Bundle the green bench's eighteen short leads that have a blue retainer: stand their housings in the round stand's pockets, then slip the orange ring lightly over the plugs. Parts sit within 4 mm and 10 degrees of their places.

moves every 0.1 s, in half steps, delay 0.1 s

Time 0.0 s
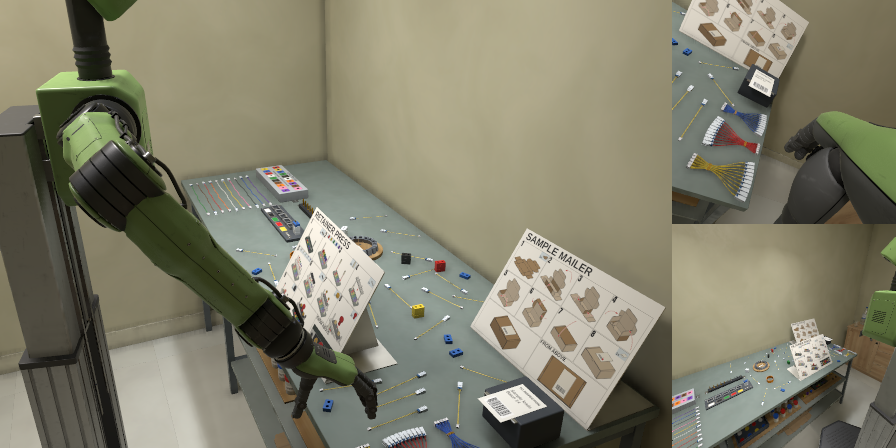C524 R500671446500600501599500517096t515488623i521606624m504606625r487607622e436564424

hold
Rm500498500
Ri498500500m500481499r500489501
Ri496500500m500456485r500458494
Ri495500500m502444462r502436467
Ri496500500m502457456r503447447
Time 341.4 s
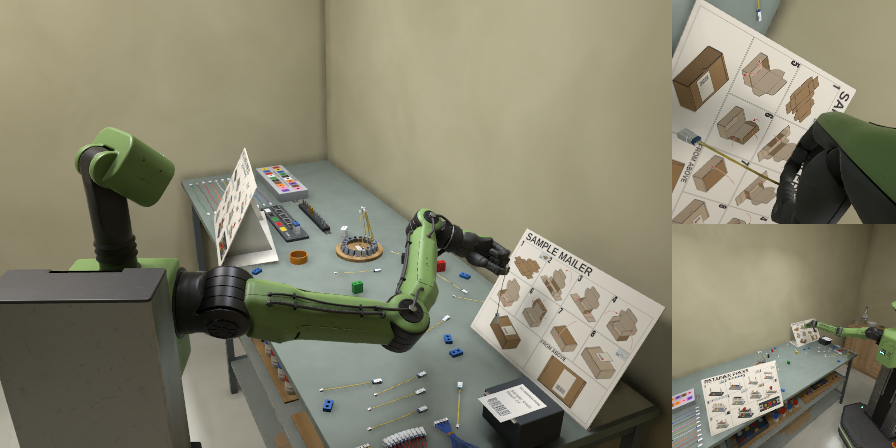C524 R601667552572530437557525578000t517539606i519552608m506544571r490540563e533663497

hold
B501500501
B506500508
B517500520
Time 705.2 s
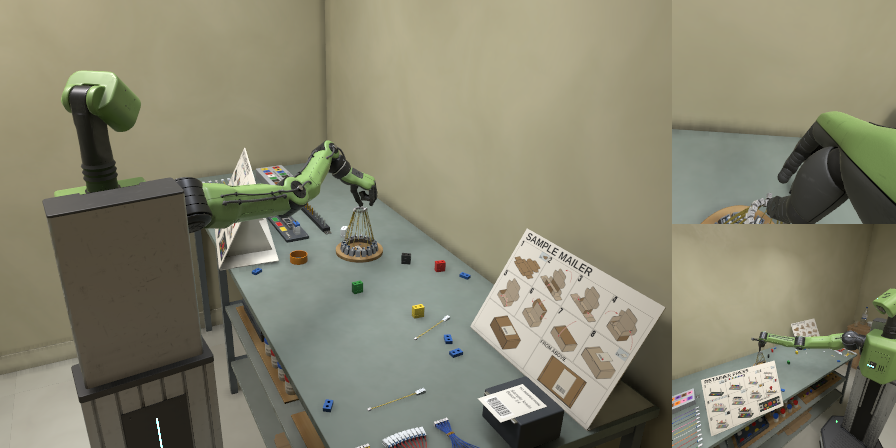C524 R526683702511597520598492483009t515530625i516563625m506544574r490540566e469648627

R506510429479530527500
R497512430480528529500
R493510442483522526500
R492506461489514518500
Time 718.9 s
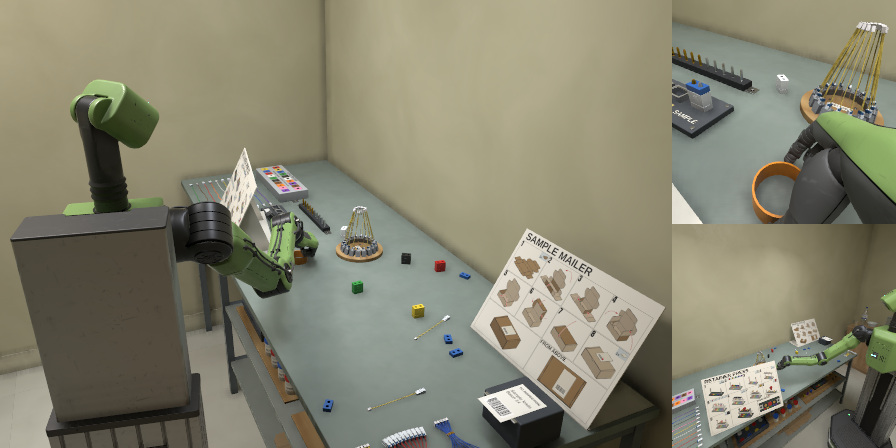C524 R470724689474590535582502557047t515505624i515589626m506544574r490540566e461685583

Rt500505500
Rt500505500i500496500
Rt500505500i500496500
Ri500496500
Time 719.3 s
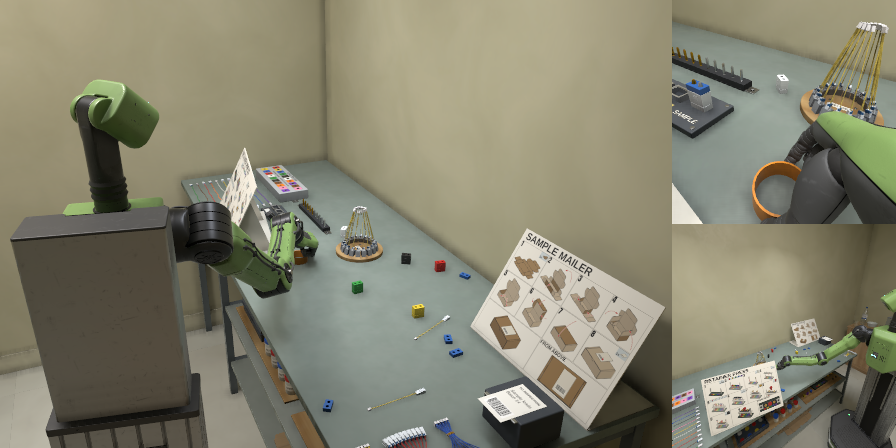C524 R470724689474590535582502557039t515511624i515584626m506544574r490540566e461685583

Rt500499500i501500500
Rt501503500i501496500m500499499r500500499
Rm500500497r500500497
Rt500504500
Rt500504500i500496500m500500497r500500497
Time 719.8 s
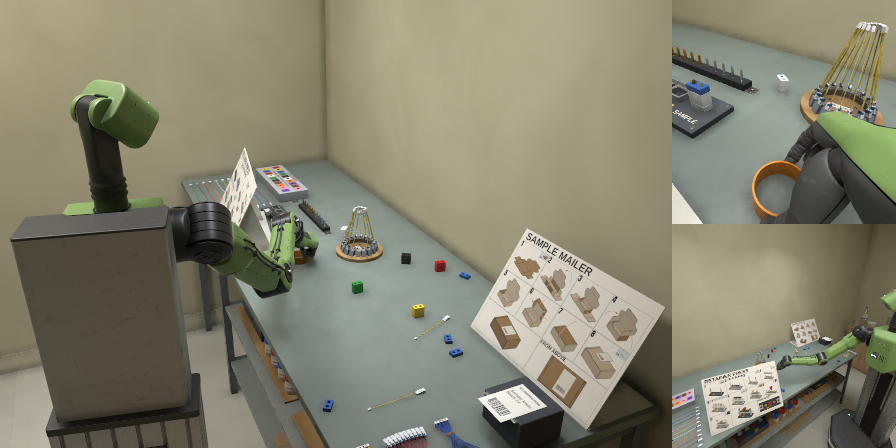C524 R470724689474590535582502557036t515512624i515582626m506544573r490540565e461685583

Rt500505500m500500497r500501498
Rr500501498
Ri500495500r500501498
R500498500
R500490500
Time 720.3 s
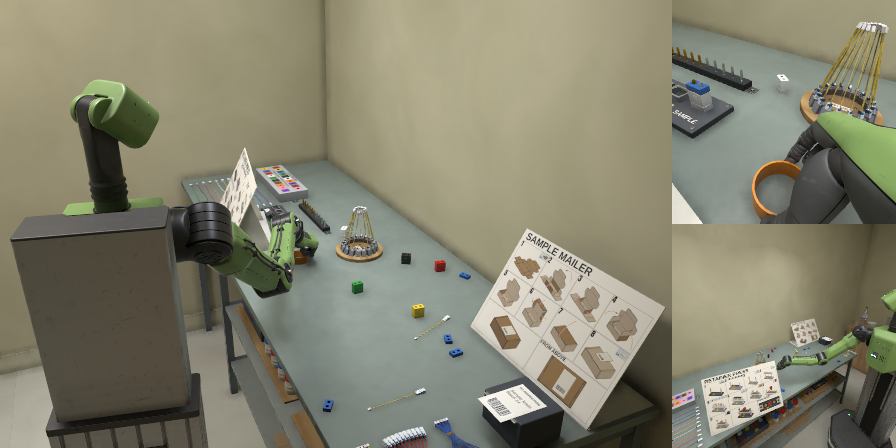C524 R470724689474590535582502557035t515513624i515582626m506544569r490541561e461685583

R500480500
R500468500
R500456500500500497500
R503440500500500497500
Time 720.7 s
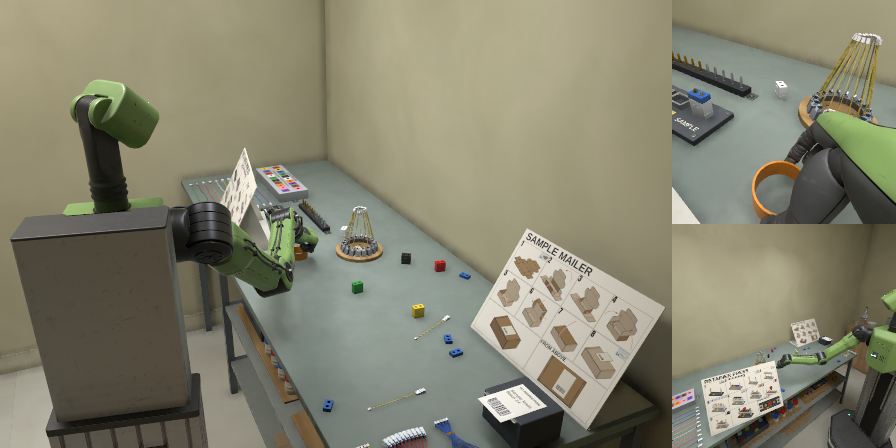C524 R470719689474590535583502556035t515513624i515582626m506544569r490541561e461685583

R510430500500502497500
R538428502497506495500
R570434502493512493500
R593438501490514492500
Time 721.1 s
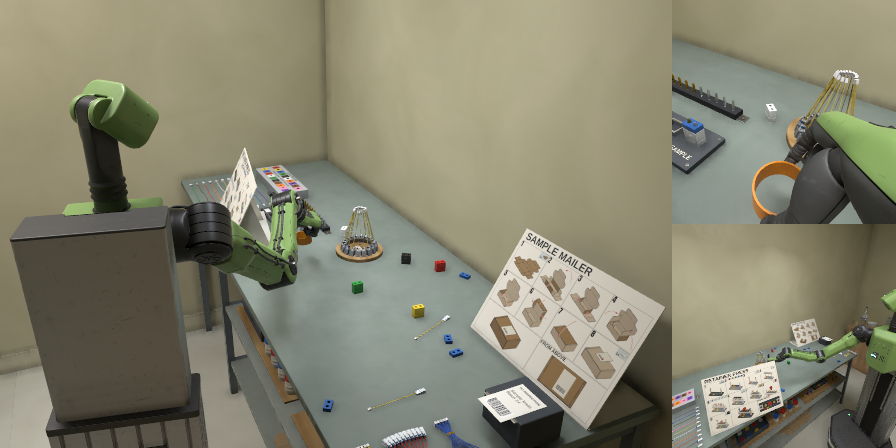C524 R476704689479591534585499553035t515513624i515582626m506544569r490541561e463681586

R605442493488516494500
R609440485488518494500
R609440478488520496500
R609440470487520499500
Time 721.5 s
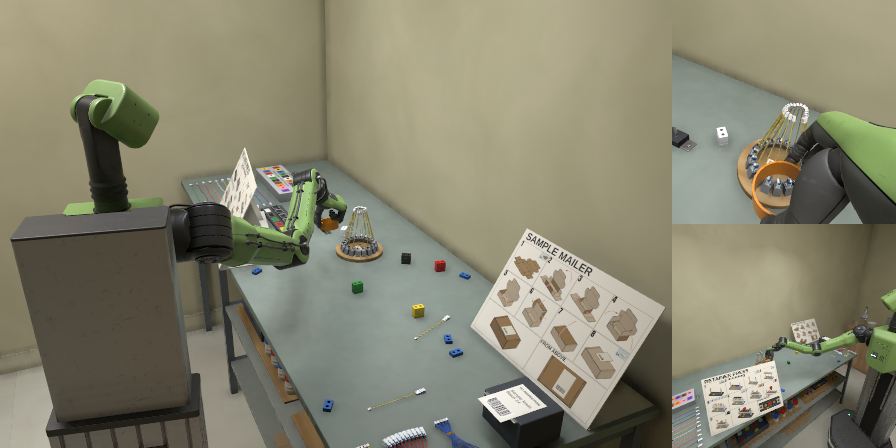C524 R498692687487595529590499543035t515513624i515582626m506544569r490541561e471670591

R606440463488520501500
R601444456488520504500
R593448452488518504500
R577456453491516504500
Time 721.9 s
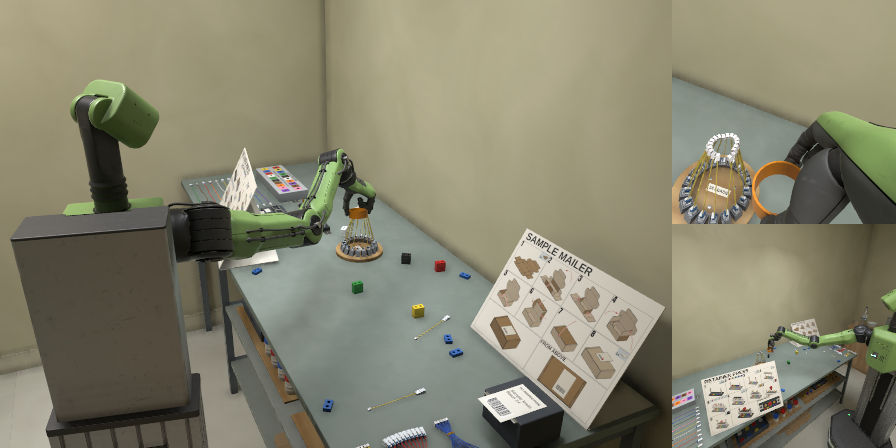C524 R518681680489597522595504530035t515513624i515582626m506544569r490541561e480656593

R557466460493512505500
R532482475495508503500
hold
hold
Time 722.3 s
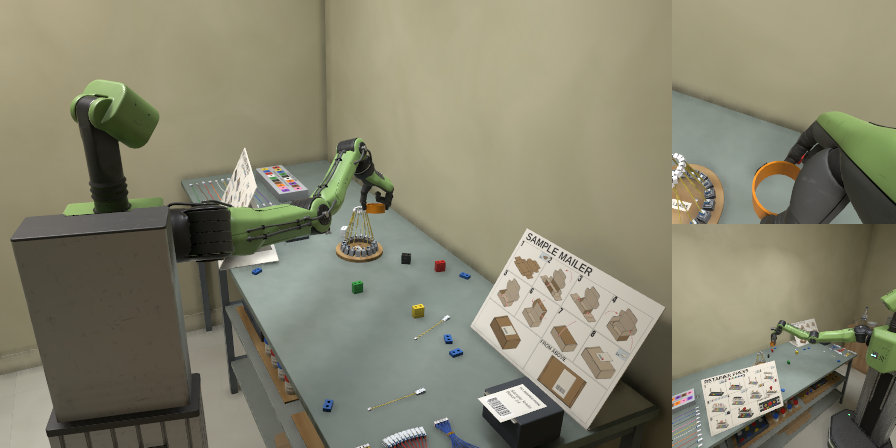C524 R531674672487597518597509521035t515513624i515582626m506544569r490541561e485648593

hold
B504500502
B516500507
B530500513
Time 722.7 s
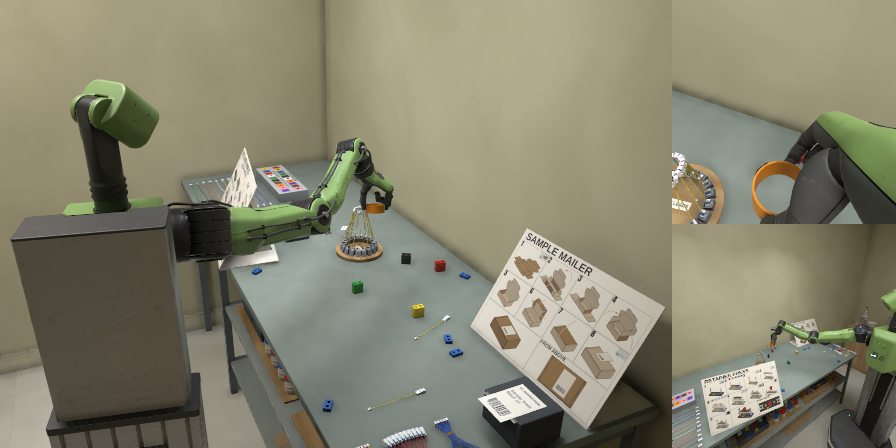C524 R531674673487597518597509521035t515513624i515582626m506544569r490541561e485648593

B534501516
R495506511499500498500 B527500514
R499498498
hold
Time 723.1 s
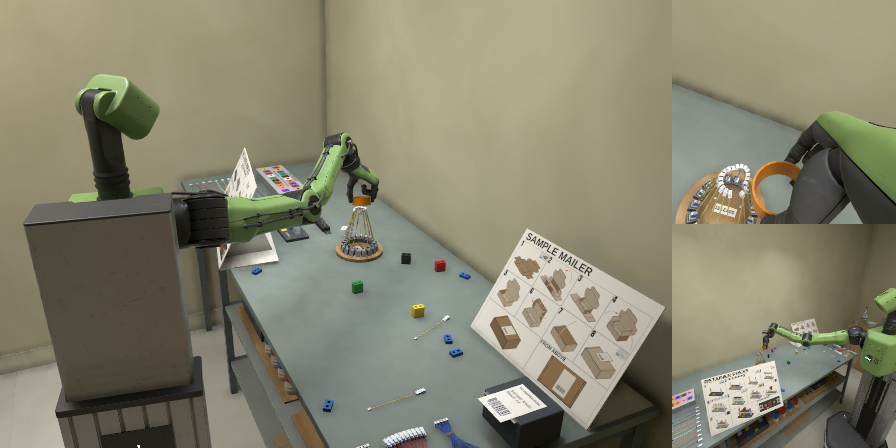C524 R521675692487598517596508525035t515513624i515582626m506544569r490541561e479648608

hold
hold
hold
hold
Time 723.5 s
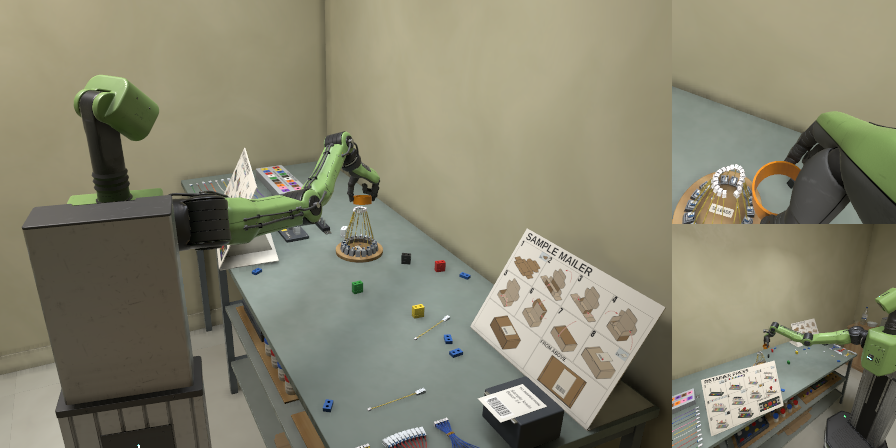C524 R522674690487598518597508525035t515513624i515582626m506544569r490541561e479648608

hold
hold
hold
hold
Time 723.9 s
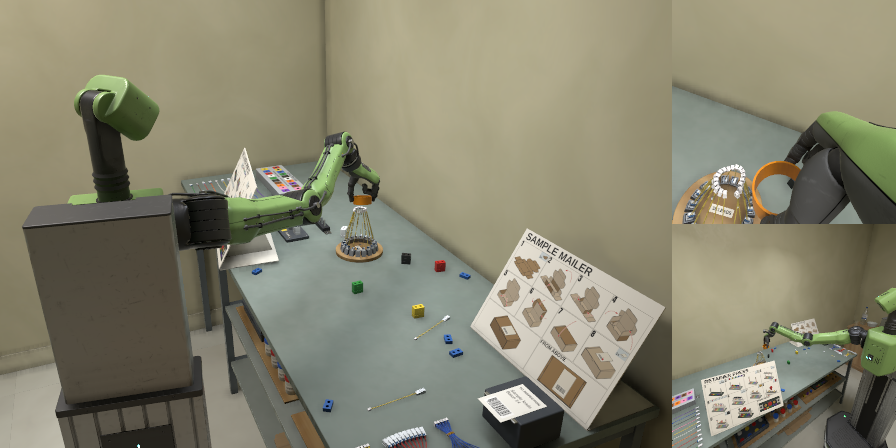C524 R522674690487598518597508525035t515513624i515582626m506544569r490541561e479648608

R502502503506500491500
R505500504512498482500
R504500502
R501500502
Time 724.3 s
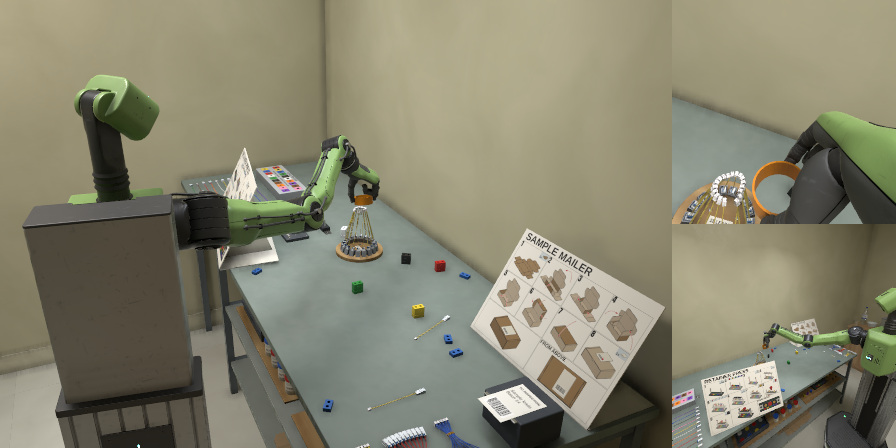C524 R523674691493597522597501526035t515513624i515582626m506544569r490541561e480652606

R499500503502500499500
hold
hold
hold
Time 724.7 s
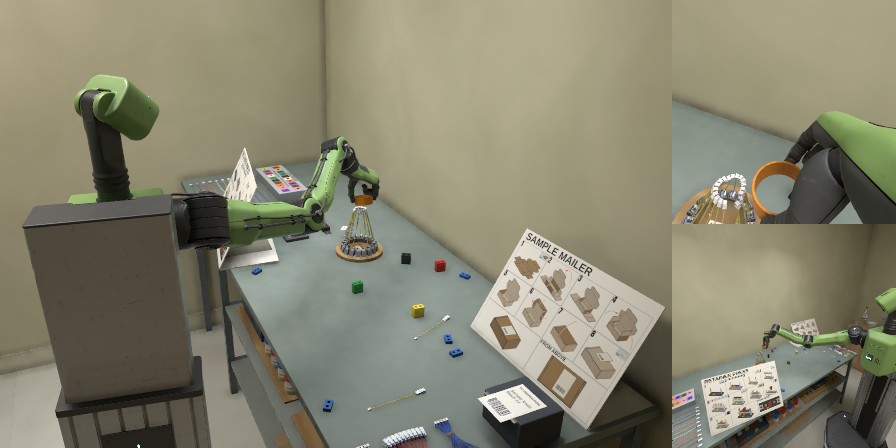C524 R523674691495597524597499526035t515513624i515582626m506544569r490541561e480654606

hold
R502498499
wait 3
R498510518508504505500
R494522535515506509500
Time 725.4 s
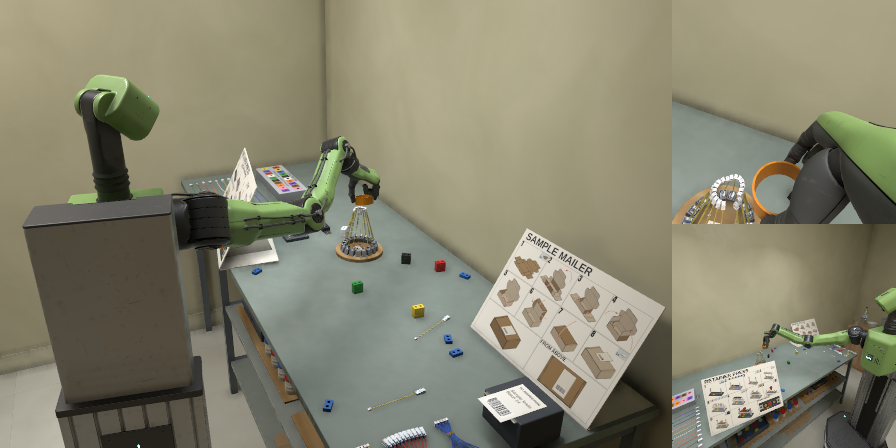C524 R523674691495597524597499526035t515513624i515582626m506544569r490541561e480653606

R491528541518506510500
R490526540517506508500
R492520532514506507500
R494514523512504507500
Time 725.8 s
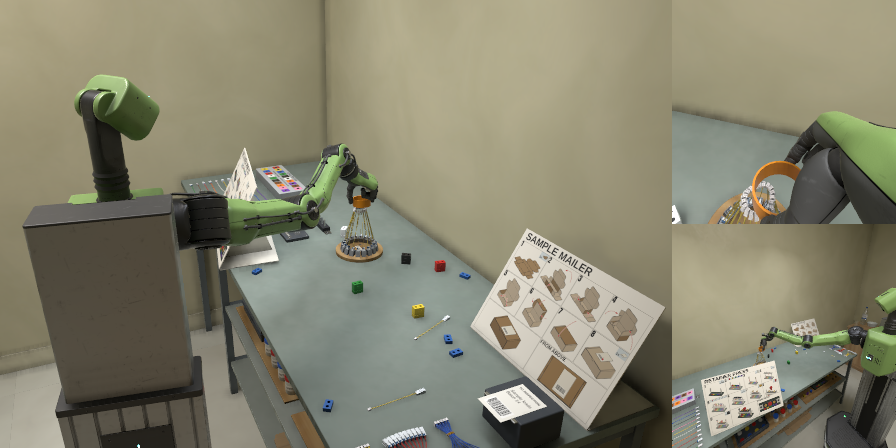C524 R521680700490593536598503521035t515513624i515582626m506544569r490541561e477652608

R494510516508502505500
R495508510507502503500
R497508507
R500512500
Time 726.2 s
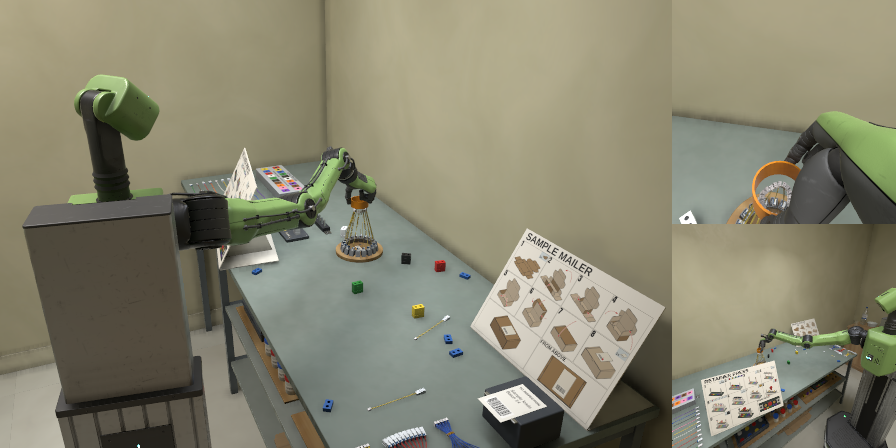C524 R520682704488590542598505519035t515513624i515582626m506544569r490541561e476651610

R500512500
R500514500
R500512500
R499514498
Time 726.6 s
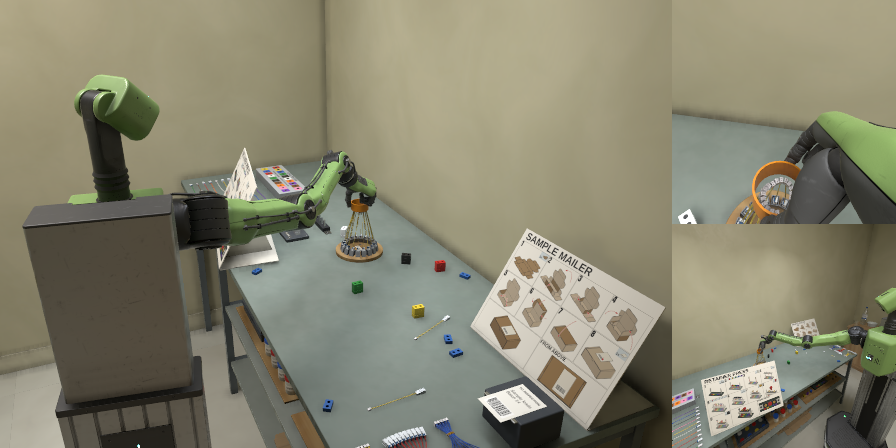C524 R520685704488590542598505519035t515513624i515582626m506544569r490541561e475652610

R499514498
R498514501500500500500
R498512501
R498512501
